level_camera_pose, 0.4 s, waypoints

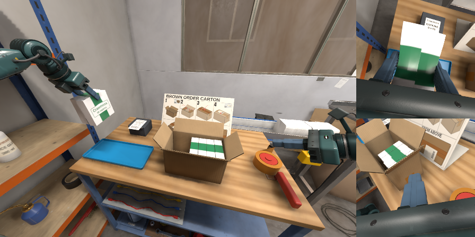R 337 273 307, -63 47 62, 70 0 71, 0. L -386 176 500, 13 83 55, 98 0 -22, 58. Base. Head 8 30. Camera 506, 0 50 87, 100 0 0
R584568327437547562570500571000 L404544375513583555598500478058 B500500500 E500500

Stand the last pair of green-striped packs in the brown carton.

L429543371513583555598500478056 E499500
